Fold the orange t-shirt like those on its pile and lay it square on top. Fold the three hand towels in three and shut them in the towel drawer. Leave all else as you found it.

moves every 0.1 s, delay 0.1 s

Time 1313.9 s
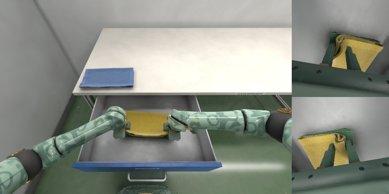C552 R534662316500598518498518402028e599580287 L472662317500598518501482598028e413603265 E500552

R500500494497500500500 L499500494497500500500
R500500489495500500500 L499500488495501500500
R500500486494500500500 L500500486494500500500
R500500485494500500500 L500500485494500500500
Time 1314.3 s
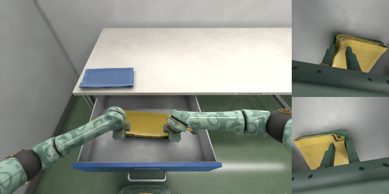C552 R534662312500599512498512401028e599580287 L472662313500599512501488599028e413603265 E500552

R500499486494500500500 L500500486494500500500
R500498487494500500500 L499499487494500500500
R499498487494500500500 L500498488494500500500
R499498488495500500500 L500498489494500500500
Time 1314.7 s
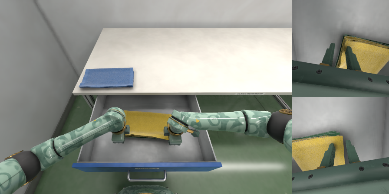C552 R534661306500600503498503400028e599580287 L472662307500600503501497600028e412603264 E500552

R500498493497499500500 L500498492
L500499497
hold
R500500500
R500499500 L500498500
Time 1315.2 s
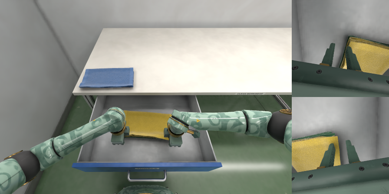C552 R534661305500600500499500400028e599580287 L472662305500600500501500600028e412603264 E500552

R500492500 L500492501e501500500
R500484501 L500484501
R500480502 L500481501
R500480503 L500480503
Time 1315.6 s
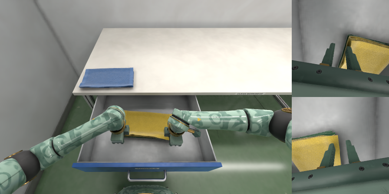C552 R534657305500600501499501400028e601578288 L472657306500600500501500600028e412602265 E500552

R500480506e502486507 L500479506
R500479509501500500500 L500479509501500500500
R500479511 L500479511502500500500
R500479512501500500500 L500479511
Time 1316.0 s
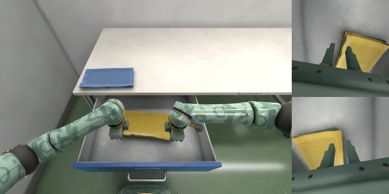C552 R534648308500600501499501400028e602572291 L472649309500600501501499600028e411599270 E500552

R501478512502500500500 L500478512502500500500
R501480511 L500480511
R500487506 L500487507
R500495502 L500495502
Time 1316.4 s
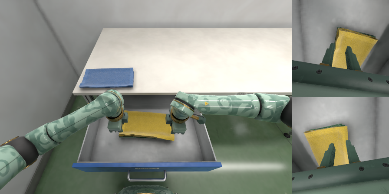C552 R534640313499600503499503400028e602568292 L472640314500600504501496600028e411596275 E500552

hold
hold
R500489509502500499516 L500489509502500500516
R499479520503500499500 L500479518503500500500e504492513
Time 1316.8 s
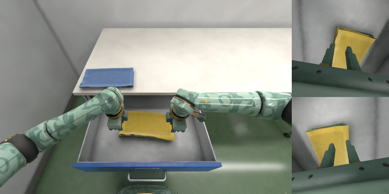C552 R534638314500600504499504400044e602567293 L472638315500600504501496600040e411595276 E500552

R499474525503499500500 L500474523503499500500e505489517
R500474525503499500500 L500474522503499500500e504487517
R500474524503499500500 L500474522503499500500e503485517
R499475524503499500500 L500475523503499500500e504486516
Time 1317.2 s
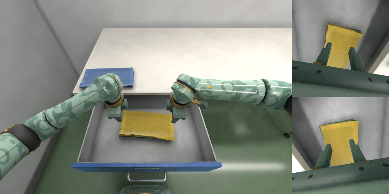C552 R534626325500600509500509400044e601560296 L472627325500600509500491600044e412589283 E500552

R499482527503500500500 L499481526503500500500e507489513
R498486531503500500500 L498486530503500500500e509492511
R497489532503500500500 L498489531503500500500e511493511
R498490532503500500500 L497489531503500500500e511493511
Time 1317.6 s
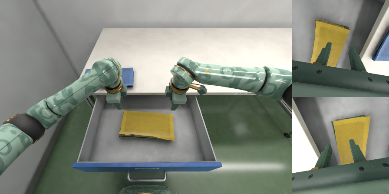C552 R533620337500599512500512401044e598556299 L471621337500599512500488599044e416585288 E500552

R498489532503500500500 L498489532503500500500e512492511
R498489532503500500500 L498489532503500500500e513492511
R497489531503500500500 L498489532503500500500e514492511
R497490529503500500500 L497490529503500500500
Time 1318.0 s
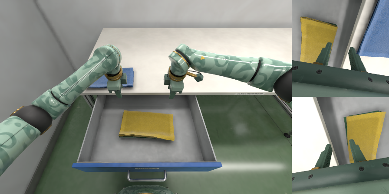C552 R532616351500599516501516401044e592553302 L470616351500599515500485599044e421582293 E500552

R498493518 L498494518
R500497507
L501499500
L500499499
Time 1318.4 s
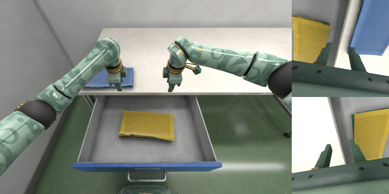C552 R532614356500598517501517402044e590552303 L470615356500599517500483599044e423580294 E500552

hold
hold
hold
L499499499
hold
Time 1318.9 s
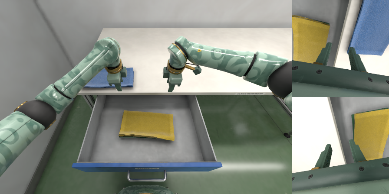C552 R532614356500598517501517402044e590552303 L469615356500598517500483598044e423580294 E500552

hold
hold
B500503500
B500512500
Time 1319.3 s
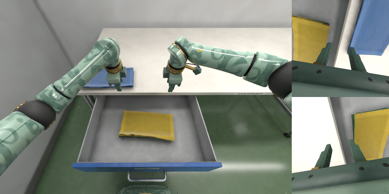C552 R532614356500598517501517402044e589552303 L469615356500598517500483598044e422580294 E500552

B501524500
B501536500
B501546500
B501554499
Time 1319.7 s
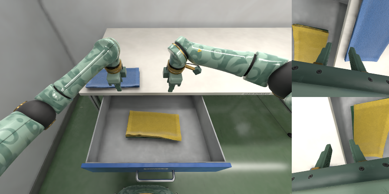C552 R532614356500598517501517402044e589552303 L469615356500598517500483598044e423580294 E500552

B502557499
B502560499
B502558500
B501552500
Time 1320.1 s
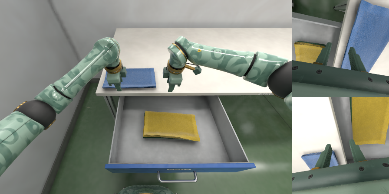C552 R532614356500598517501517402044e590552303 L469615356500598517500483598044e423580294 E500552

R500499499 B501543500
B501534499
B501521499
B500509500
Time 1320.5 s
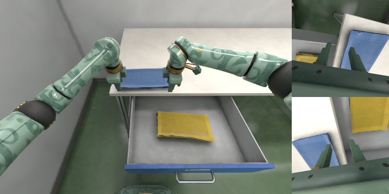C552 R532614356500598517501517402044e590552303 L470615356500598517500483598044e424580294 E500552

hold
L502499499
hold
hold
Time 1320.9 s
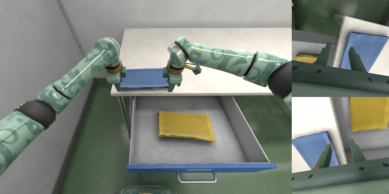C552 R532614356500598517501517402044e590552303 L469615356500598517500483598044e423580294 E500552

hold
hold
hold
hold
R499505511 L499505510
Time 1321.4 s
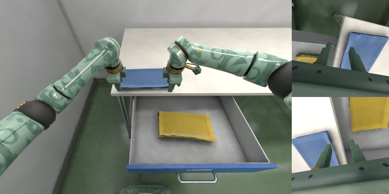C552 R532614356500598517501517402044e590552303 L469615356500598517500483598044e423580294 E500552

R498511522 L499511521500499500500
R498514527500499500500 L499514526
R498514527 L499514526
R498513527 L499512525501499500500
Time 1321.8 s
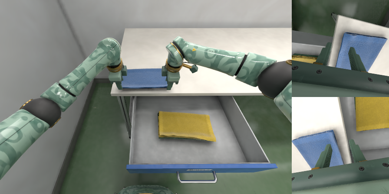C552 R531619365500599517501517401044e581555305 L469620364500599516499484599044e429578297 E500552

R498512525501499500500 L499511524
R498507515 L500507515
R499502505 L500502505
R500499500 L500499500
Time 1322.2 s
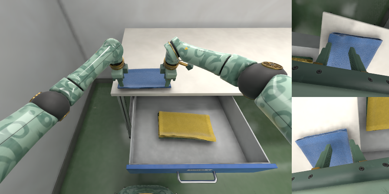C552 R531623373500599517502517401044e573557306 L468624372499599517498483599044e434576299 E500552

hold
hold
hold
R500499500
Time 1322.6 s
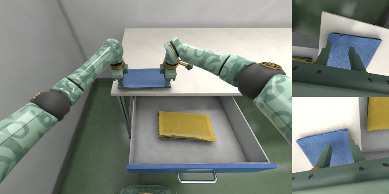C552 R531623373500598517502517402044e574557306 L468624372499598517498483598044e434576299 E500552

R501499500 L501499500
hold
hold
hold
R500505499500499500504 L500505494500499499504
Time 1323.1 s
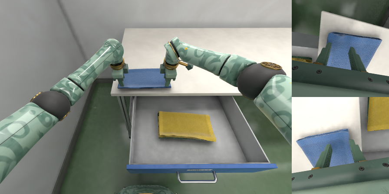C552 R531623373500598518502518402044e574557306 L469624372499598517498483598044e434576299 E500552

R500510499 L500510490500498499500
R500508499 L500509492
hold
hold
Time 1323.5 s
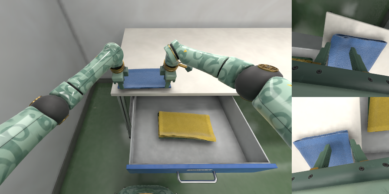C552 R531626373500598517503517402048e573558306 L469627369500598518496482598048e433578297 E500552

hold
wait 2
R500505500 L500504499
R500509500 L500509499
R499512499 L500511499
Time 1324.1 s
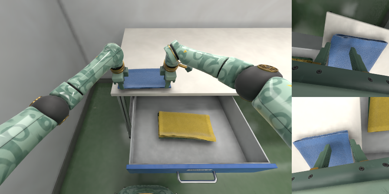C552 R531627373500598517503517402048e572560306 L469628369500598517496483598048e433579297 E500552

R500510500 L500510500
R500506500 L499506499
R500503499
L500501500
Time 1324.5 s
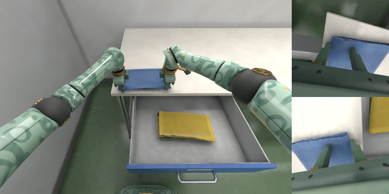C552 R531630374500598518503518402048e571561306 L469631369500598518496482598048e433580297 E500552

hold
hold
R500502500
R500501500
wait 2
R500501500500500501497 L500500500500500500497
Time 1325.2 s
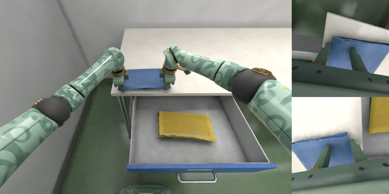C552 R531630374500598517503517402048e571561306 L469631369500598517496483598048e433580297 E500552

hold
R501501499500500500500 L500500500500500500497
R501501499500500500497
L500500500500500500497
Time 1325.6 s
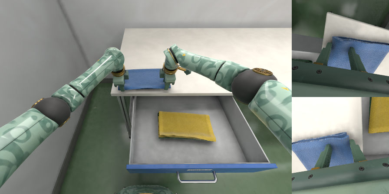C552 R531630374499598518504518402042e572561306 L469631369500598517496483598043e433580297 E500552

R500501500500500500497
L500500500500500500497
R500501499500500500497
L500501499500500500497
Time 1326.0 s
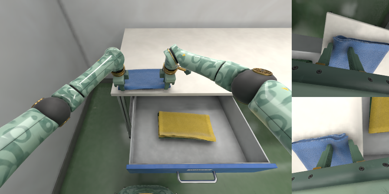C552 R531630374499598518504518402037e572561306 L469631370500598518496482598038e433580297 E500552

R501501499500500500497
L499500499500500500497
R500501499499500500497 L499500500
L499501500500500501497
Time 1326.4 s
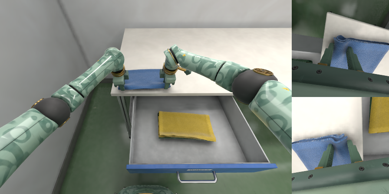C552 R531630374499598518504518402032e572561306 L469631369500598518496482598032e433580297 E500552

R500501500500500499497
L500500499499500500497
R501501499500500500497
L500500500500500500497
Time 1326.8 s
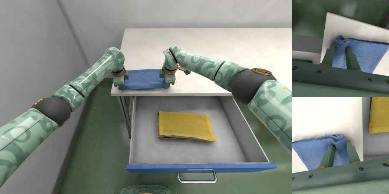C552 R531630374499598518504518402027e572561306 L469631369500599517496483598027e434580297 E500552

R501501499499501500497
L499501499500500500497
R501501499500500500497
R501501499 L500501500500500500497
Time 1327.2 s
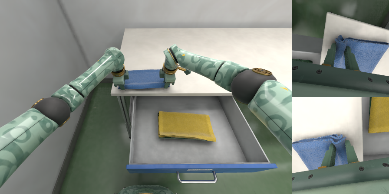C552 R531630374499598518504518402023e572561306 L469631369500598518497482598022e433580297 E500552

R501501499500500500497
L500501499500500500497
R501501500499500500497
L499501499499500500497
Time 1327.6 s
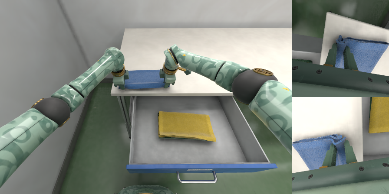C552 R531630374499598518504518402020e572561306 L469631369500598518497482598018e433580297 E500552

hold
R501501499 L500501500500500501497
R501501499500501499500
hold
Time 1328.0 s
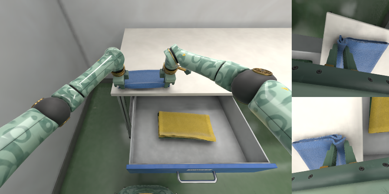C552 R531630374499598518504518402020e572561306 L469631370499598518497482598015e433580297 E500552

hold
hold
R501501499500500500490 L499501499499500500492
R501501499500500500490 L499501499499500500492
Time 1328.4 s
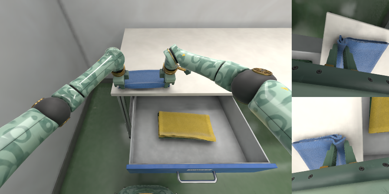C552 R531630374499598518504518402015e572561306 L469631369500598518497482598012e434580297 E500552

R501501499499500500493 L499501500500500500494
R501501499499500500493 L499501500500500500494
R501501499500500500493 L499501499500500500494
hold
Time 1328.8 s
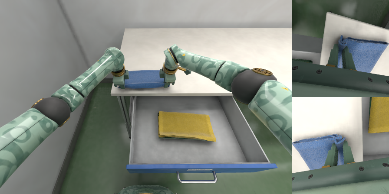C552 R531630374499598518504518402014e572561306 L469631369500598518497482598011e433580297 E500552

hold
hold
R501495501 L500495501499499501500
R501489502 L500488503
R501485502500499499500 L500484503500498500500
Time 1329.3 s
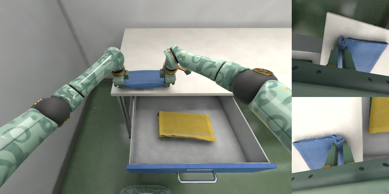C552 R531629374499598518504518402014e572560306 L469630370499598517496483598011e434579297 E500552

R500484502 L499483503
R500483503500499500500 L499482504
R501483505 L500482505
R501481506501500500500 L500482506
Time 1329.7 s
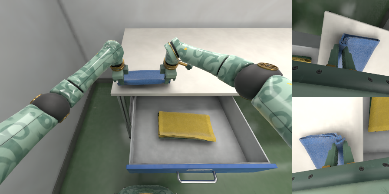C552 R531622375499598517505517402014e572556307 L469623372500598518494482598011e434575299 E500552

R500482504 L500482506501501501500
R500482504501501500500 L500482506
R501483505501501500500 L500483505501501500500
R501489503 L500489503501500500500
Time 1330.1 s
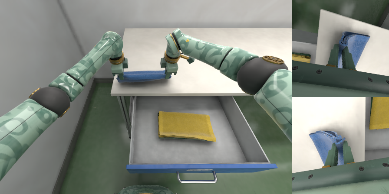C552 R531615377499598518505518402014e572552308 L469615374499598518495482598011e435571301 E500552

hold
hold
R500499500
R500498500 L499497500
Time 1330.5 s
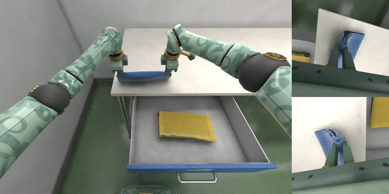C552 R531613378499598519505519402014e572551308 L469614375499598519495481598011e435571301 E500552

R500490501 L500490502
R501482503501501500500 L500482504501501500500
R501478503 L500479505
R501478503501501500500 L500478505
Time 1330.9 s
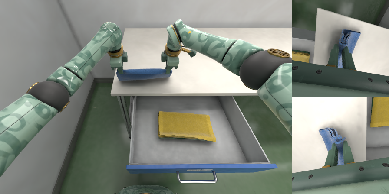C552 R531607379499598519504519402014e572548308 L469608377500598520496480598011e436568303 E500552

R501479504 L500478505501501500500
R501478504501501500500 L501478504
R501479499 L501479501
R502481495501501499500 L501481497500501501500
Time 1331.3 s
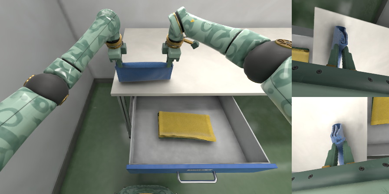C552 R531598380499598520503520402014e572543309 L469599378500598521497479598011e437563305 E500552

R503482493 L501482494
R503481493500501500500 L501482494500501500500
R502482492 L501481494
R502483491500501500500 L501483493
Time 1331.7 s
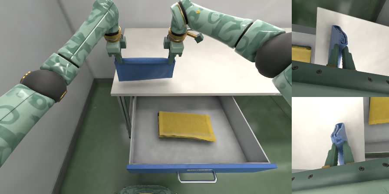C552 R532590377499598521502521402014e576539308 L470591376500598521498479598011e436561305 E500552

R503488485 L501488487500501501500
R502494479 L501494480
R502497476 L501498476
R502498475499501500500 L501499476
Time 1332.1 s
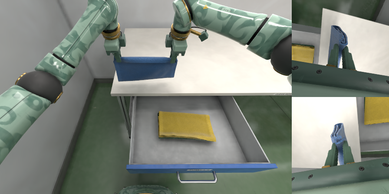C552 R533587370500598521501521402014e584537306 L471588369500598522499478598011e432563304 E500552

R502498475 L501498476
R502499475 L501498476e481499497
R502502476 L501503476499501500500e479497496
R502507477 L501508476
